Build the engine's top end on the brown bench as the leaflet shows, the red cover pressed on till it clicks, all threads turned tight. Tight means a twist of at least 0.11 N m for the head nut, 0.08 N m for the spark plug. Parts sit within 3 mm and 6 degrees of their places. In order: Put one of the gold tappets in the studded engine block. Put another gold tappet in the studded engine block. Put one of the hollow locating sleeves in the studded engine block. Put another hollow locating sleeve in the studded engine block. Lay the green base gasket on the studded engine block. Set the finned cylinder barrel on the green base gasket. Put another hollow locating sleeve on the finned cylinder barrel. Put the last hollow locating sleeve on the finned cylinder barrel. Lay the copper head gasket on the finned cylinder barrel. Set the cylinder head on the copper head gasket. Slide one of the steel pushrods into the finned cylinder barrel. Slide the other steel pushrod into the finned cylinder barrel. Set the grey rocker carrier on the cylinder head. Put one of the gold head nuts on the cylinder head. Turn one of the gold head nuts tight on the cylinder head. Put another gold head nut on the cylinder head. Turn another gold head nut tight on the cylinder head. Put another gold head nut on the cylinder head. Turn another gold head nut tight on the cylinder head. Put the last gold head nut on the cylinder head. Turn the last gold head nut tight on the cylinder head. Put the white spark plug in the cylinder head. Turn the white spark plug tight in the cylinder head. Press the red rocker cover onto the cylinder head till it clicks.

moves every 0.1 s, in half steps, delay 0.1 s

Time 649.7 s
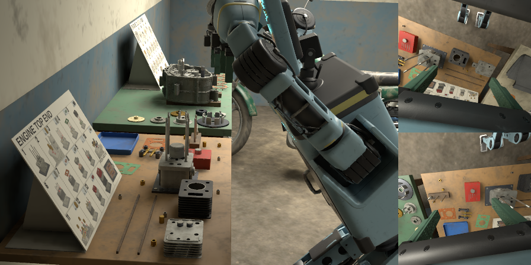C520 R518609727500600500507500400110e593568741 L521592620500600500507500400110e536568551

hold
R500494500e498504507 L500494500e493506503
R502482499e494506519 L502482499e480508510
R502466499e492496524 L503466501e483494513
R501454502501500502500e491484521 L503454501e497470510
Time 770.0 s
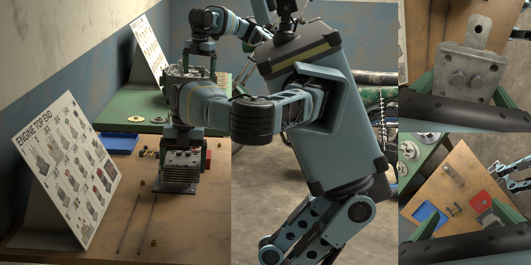C520 R504621755500600500582500443110e558583807 L493652605500600500600500494100e527593538

L493428584e438460562
L495438589e442462567
L493444595500502500500e443458575
L492454599e445466580
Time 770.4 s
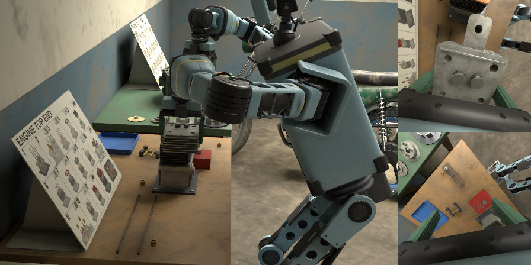C520 R504621755500600500582500443110e558584807 L492638624500600500600500494100e514584553

L493464601e449470587
L494474603e455474591
L492478605e460480594
L492484605e467482600
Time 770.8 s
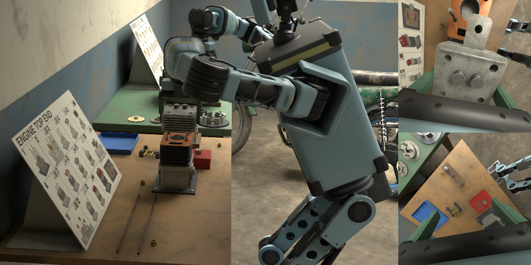C520 R504621755500600500582500443110e558584807 L490632647500600499600500493100e503579574

L492486605503502501500e473488600
L493490601e481490597
L495504577e487500573
L497520548e491512544
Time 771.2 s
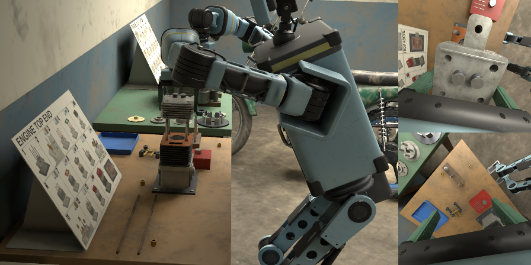C520 R504621755500600500582500443110e558583807 L488631669500600500600500492100e498577594

L497518520e495510521
Le500500504
hold
hold
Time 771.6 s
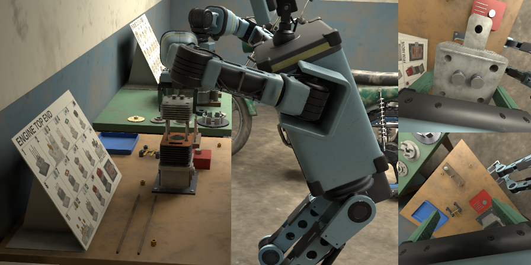C520 R504621755500600500582500443110e558583807 L487634673500600500600500492100e497579597

hold
hold
L500500500
L501506502
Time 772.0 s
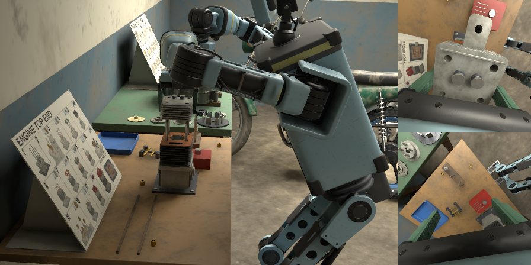C520 R504621755500600500582500443110e558583807 L487635673500600500600500492100e497579597

L501510502
L500508500
hold
hold
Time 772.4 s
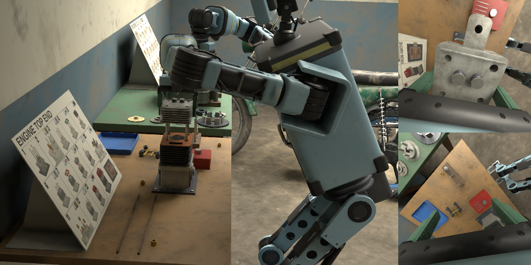C520 R504621755500600500582500443110e558583807 L487638674500600500600500492100e497580597

hold
L502514499
L502536499
L500546500
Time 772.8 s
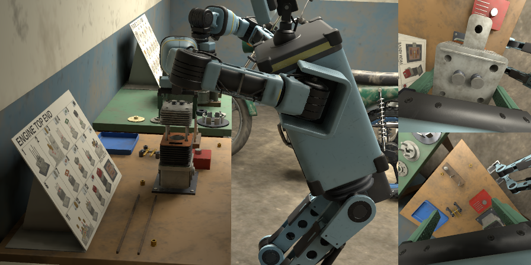C520 R504621755500600500582500443110e558583807 L487642673500600500600500492100e496583597

L500540500
L502540499
L500538500
L500528500
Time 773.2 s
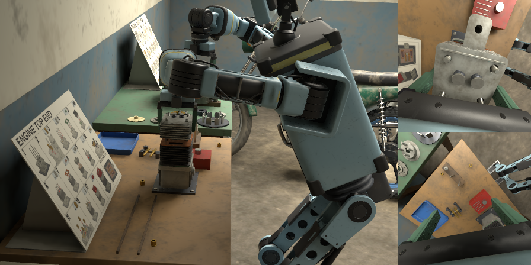C520 R504621755500600500582500443110e558583807 L487653673500600500600500492100e495589597

L500516500
L502506499
hold
L500506500
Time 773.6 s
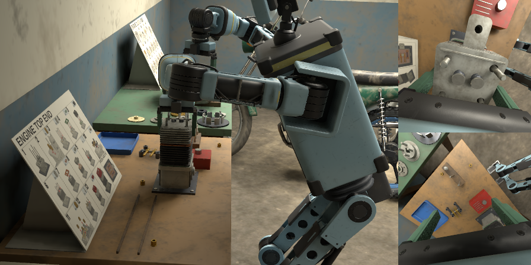C520 R504621755500600500582500443110e558583807 L487654673501600501600499492100e495590597

hold
hold
L500502500
L500500500
L501498497
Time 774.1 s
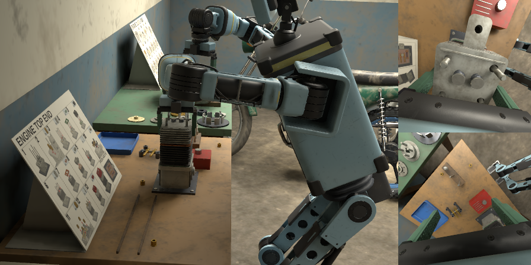C520 R504621755500600500582500443110e558583807 L487654673501600500600499492100e495590597

L503498497
L503498497
hold
hold
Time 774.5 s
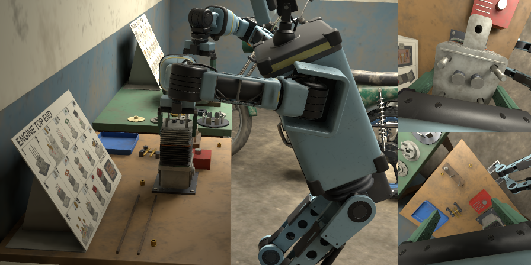C520 R504621755500600500582500443110e558583807 L488655673500600501600500492100e495590597

L500496500
L498500501
hold
hold
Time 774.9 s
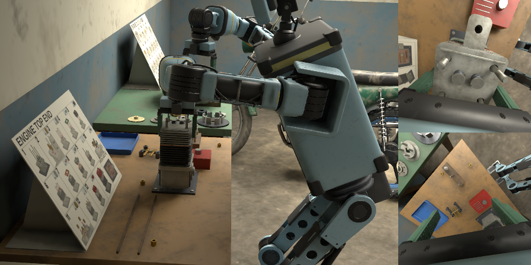C520 R504621755500600500582500443110e558583807 L488656673500600500600500492100e495590597

hold
L499502503500500500510
hold
L500500500
hold
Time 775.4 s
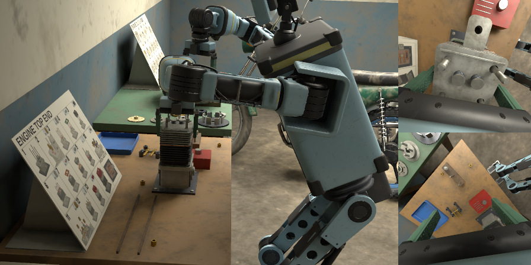C520 R504621755500600500582500443110e558583807 L487656674500600500600500492110e495590597

hold
hold
R498532507500500500460 L500460500e504474499
R496568512500500500460 L500420496500498500500e509450495
R496590517500500500460 L504406471500494500500
